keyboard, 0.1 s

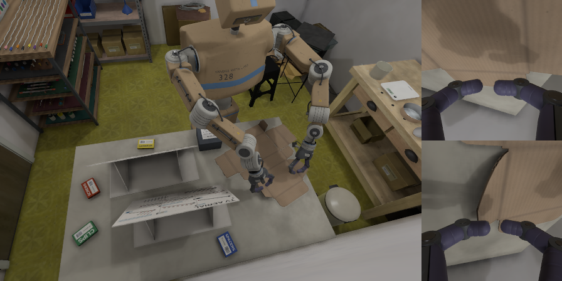R 303 928 311, 45 87 -18, 81 -31 50, 11, tips 0 -10 126, 0 18 131. L 472 927 386, -13 83 -54, 92 30 24, 12, tips 0 10 126, 0 -18 131. Base. Camera 973, 5 85 52, 100 -6 0

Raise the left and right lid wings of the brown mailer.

R> d8 f1 w4 i1 q1 l2 z7 thumb 0 -2 1 L> a8 f1 s3 k1 e1 j2 z7
